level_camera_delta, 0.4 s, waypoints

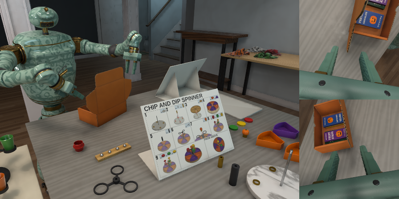R -359 386 969, 40 70 59, 82 1 -57, 43. L -126 356 1299, -15 96 -21, -82 0 58, 43. Base. Camera 617, 0 39 92, 100 1 0

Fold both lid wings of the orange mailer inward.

R519536530500501500489 L494541493500500500489 B500500500
